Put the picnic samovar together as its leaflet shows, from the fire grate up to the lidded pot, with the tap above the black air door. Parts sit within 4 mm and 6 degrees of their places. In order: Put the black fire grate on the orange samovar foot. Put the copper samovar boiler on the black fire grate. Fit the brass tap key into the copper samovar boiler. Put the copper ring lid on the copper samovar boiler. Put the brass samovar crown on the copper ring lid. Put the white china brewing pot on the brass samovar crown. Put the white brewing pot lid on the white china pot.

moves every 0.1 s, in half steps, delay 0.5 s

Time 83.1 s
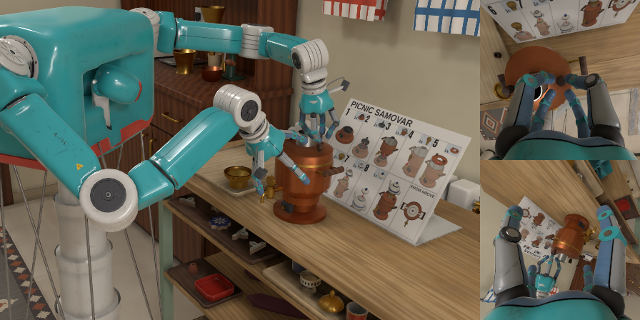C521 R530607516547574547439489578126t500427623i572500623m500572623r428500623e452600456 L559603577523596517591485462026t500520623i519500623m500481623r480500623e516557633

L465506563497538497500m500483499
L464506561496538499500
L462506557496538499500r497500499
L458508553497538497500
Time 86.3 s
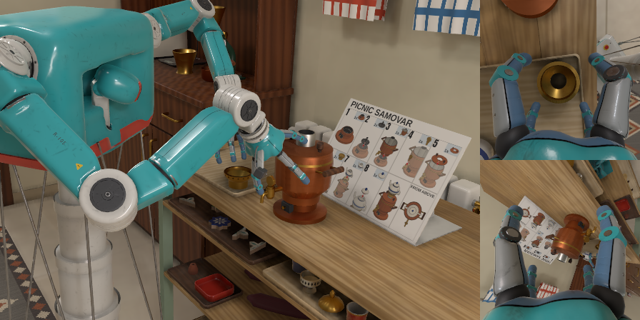C521 R530607517548574547439489578126t500427623i572500623m500572623r428500623e452600456 L510646626521592467475473407108t500560623i560500623m500439623r439500623e471549689

hold
L500498500
Lt500494500i496500500m500505500r504500500
Lt500486500i489500500m500512500r512500500
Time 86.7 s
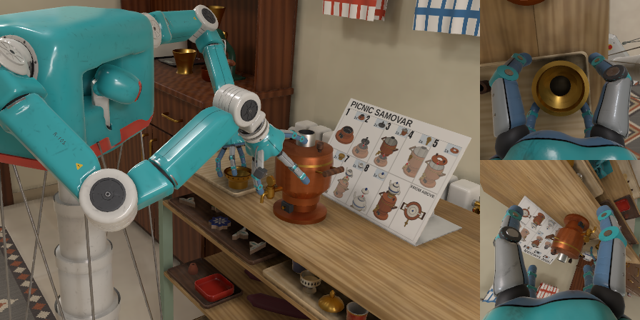C521 R530607517548574547439489578126t500427623i572500623m500572623r428500623e452600456 L511656626521592467475472407108t500560623i560500623m500439623r439500623e473557688

Li489500500m500513500r512500500
Lt500493500i489500500m500512500r512500500
Lt500497500i488500500m500511500r512500500
Lt500507500i498500500m500503500r503500500
Lt500502501i494500500m500507500r507500500
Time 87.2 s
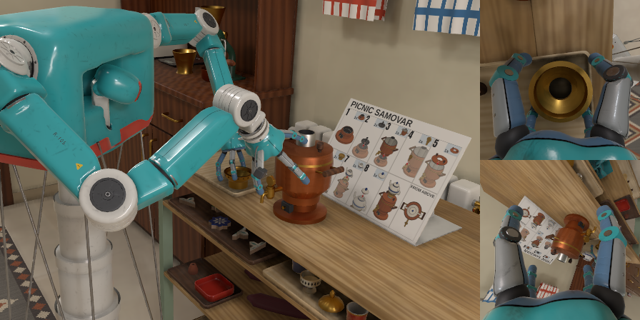C521 R530607517548574547439489578126t500427623i572500623m500572623r428500623e452600456 L511657626521592467475473407106t500559623i559500623m500440623r440500623e473559688

Lt500495500i486500498m500514498r514500498
Lt500489499i482500497m500517497r517500497
Lt500492499
L497494500
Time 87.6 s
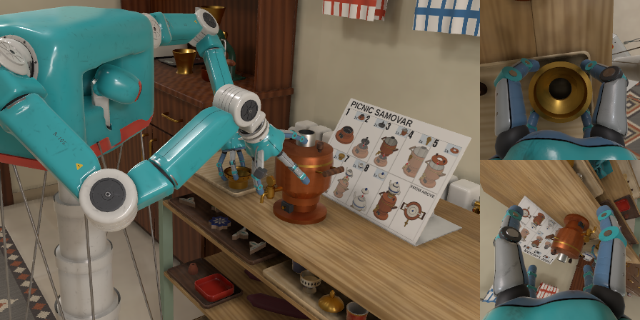C521 R530607517548574547439489578126t500427623i572500623m500572623r428500623e452600456 L511657625521592467475473407079t500548623i546500623m500455623r455500623e473559688

L499482501
L500468500
L500462500
L499464501
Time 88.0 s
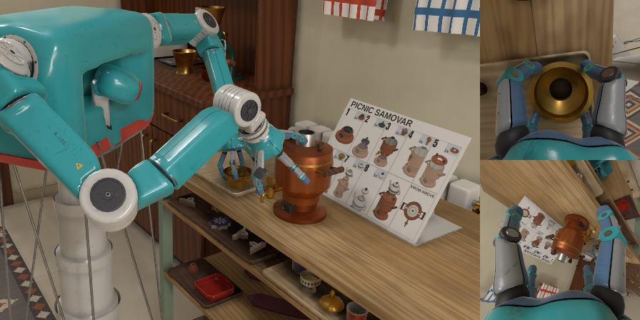C521 R530607517548574547439489578126t500427623i572500623m500572623r428500623e452600456 L511657626521592467475473407073t500547624i543500623m500460623r458500623e473559688

L499478501
L499490499
hold
hold
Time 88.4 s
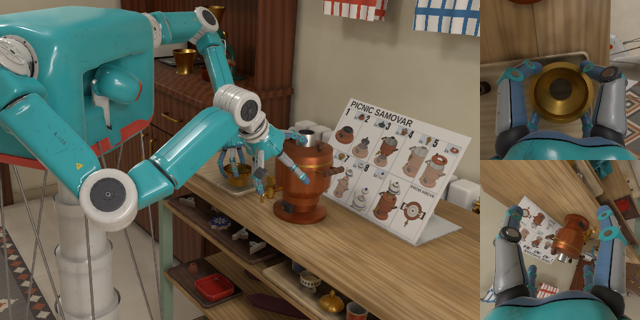C521 R530607517548574547439489578126t500427623i572500623m500572623r428500623e452600456 L511653625521592467475473407073t500547623i543500623m500460623r458500623e472554689

L500472500
L501446501
L506420503
L511404502500498500500
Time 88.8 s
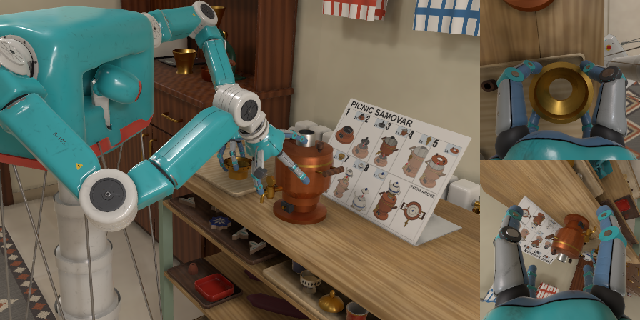C521 R530607517548574547439489578126t500427623i572500623m500572623r428500623e452600456 L511650625521592467475472407073t500547623i543500623m500460623r458500623e472552689

L524398500501494501500i485499498r516499498
L538400499501492501500i485499498r516499498
L557410500499490501500i485499498r515499498
L572424500499486501500i485499497r515499497
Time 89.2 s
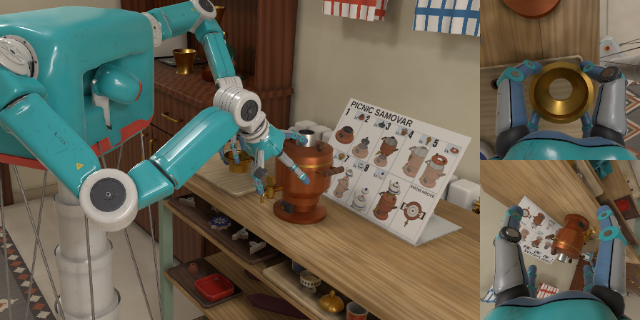C521 R530607517548574547439489578126t500427623i572500623m500572623r428500623e452600456 L511640626522592467476472407073t500547623i543500623m500460623r458500623e470544689

L586438497500482500500i485499497r516499497
L594450491500480500500i485499497r516499497
L594454476500478500500i485499498r515499498
L586452461500478500500i485499498r515499498e568540472
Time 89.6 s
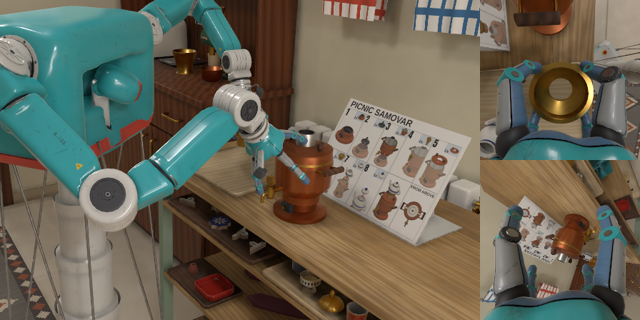C521 R530607517548574547439489578126t500427623i572500623m500572623r428500623e452600456 L520619625523592468481472406073t500547623i543500623m500460623r458500623e466533688

L572450441500476500500i485499497r515499497e574536462
L554450422501476499500i485499497r516499497e574528453
L535454407501476499500i485499497r516499497e574528448
L520458403499478499500i485499498r515499498e569524444
